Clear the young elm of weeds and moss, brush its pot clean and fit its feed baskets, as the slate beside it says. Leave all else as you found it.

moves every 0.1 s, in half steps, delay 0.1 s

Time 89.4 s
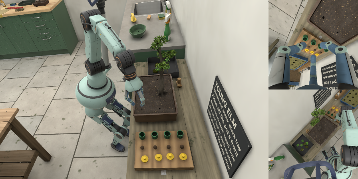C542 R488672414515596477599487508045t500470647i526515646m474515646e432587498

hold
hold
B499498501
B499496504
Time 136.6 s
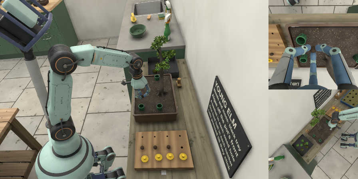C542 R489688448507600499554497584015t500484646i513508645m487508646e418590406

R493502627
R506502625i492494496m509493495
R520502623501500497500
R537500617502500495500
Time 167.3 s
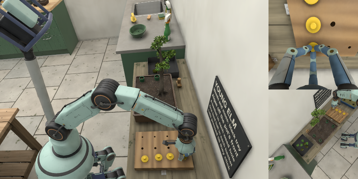C542 R538714357500600500554500584008t500487646i510505646m490506646e460619378

Rt500511495
Rm514491492
R500496500
R500476500
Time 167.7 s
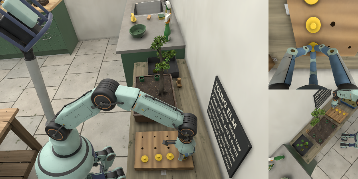C542 R538714357500600500554500584008t500487646i510506646m490506647e460619378

R500452500
R499430503
R495418509
R482428528
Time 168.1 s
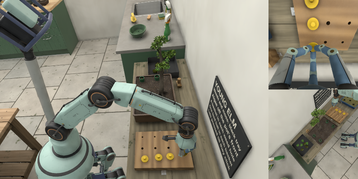C542 R538700358500600500554500584008t500487646i510506646m490506647e456615379

R468446550
R454464577
R441474596
R436478605t500512494i486492491m515490490
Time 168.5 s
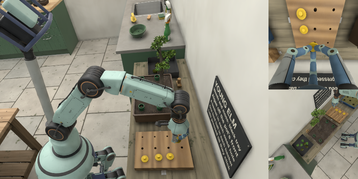C542 R528690374500600500554500584008t500487646i510506646m490506647e445604387

R434480608t500513493i484491490m517489489
R433484611500500500500t500515492i482490488m519488487
R432486614i482489487m520487486
R433492611501500497500
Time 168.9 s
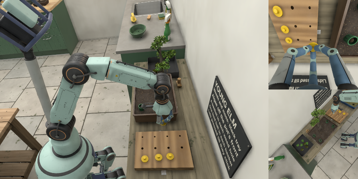C542 R513687398501600499554500584008t500488646i510505646m490506647e431594396

R433496611501500497500
R435498610501500497500
R435500610500500496500
R438500617502500495500
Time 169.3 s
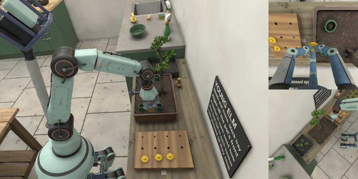C542 R498686423504600498554499584007t500488646i510505646m490505647e419589401

R447500618
R460500622502500499500
R472502630502500499500
R486500630502500499500
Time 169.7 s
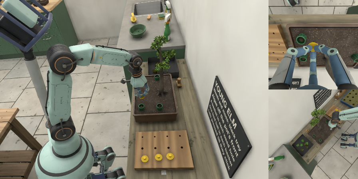C542 R489686450507600499554498584007t500488646i510505646m490505647e418590406

R498500629502500499500
R517500631501500497500
R535500627500500496500
R558498614500500491500
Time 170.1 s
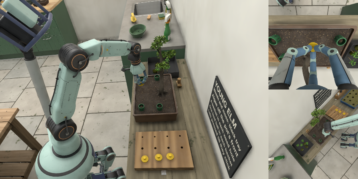C542 R492686478509600498554497584007t500488646i510505646m490505647e427599421

R578496600499500487500
R588496576498500486500
R590496555497500484500
R580496538498500486500
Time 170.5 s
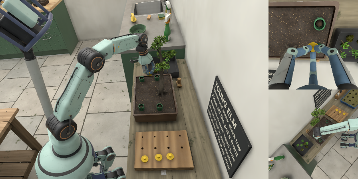C542 R510685495518598495554494584007t500488646i510505646m490505647e439616436

R557498522498500490500
R531498510499500494500
R510500502t500513493i485491491m516488489
Rt500511494i488493493m514490491
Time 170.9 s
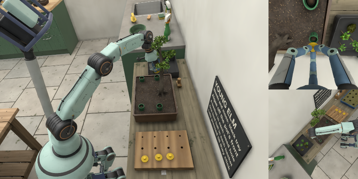C542 R518684499522597494553493584008t500487646i510505646m490505647e443624440

hold
R500502500m514490491
R500514500
R497526499
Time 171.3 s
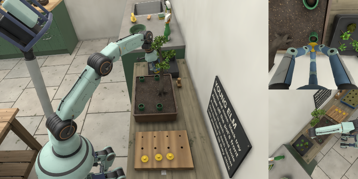C542 R518686499523597494553493584008t500487646i510505646m489505647e443624440

R497532499
R498530501
R500526500
R500520500
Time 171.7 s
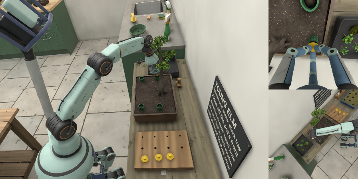C542 R518692498523597494553493584008t500487646i510505646m489505647e443624440

R500514500
R498508501
R494504501
R490504502
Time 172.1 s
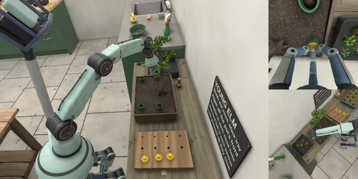C542 R517694499523597494554492584008t500487646i510505646m489505647e443624440

R492506502t500512494i487492492m515489490
R495506503t500513493i486490491m518488488
R498510501t500514492i485489489m520487486
R503514501t499515492i484489489m521486485
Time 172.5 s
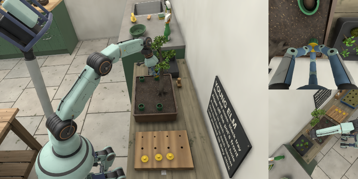C542 R517694499523597494554492584007t500488645i509506646m488505647e442623440

R503516501
R504518500t499515492m521487485
R503524501
R501528502
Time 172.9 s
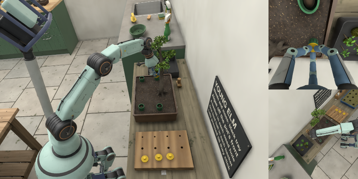C542 R517695498523597495553492584007t500489645i508506645m488506647e443624440

R501532502t500514493i483489488m522488485
R501536502
R501536502
hold
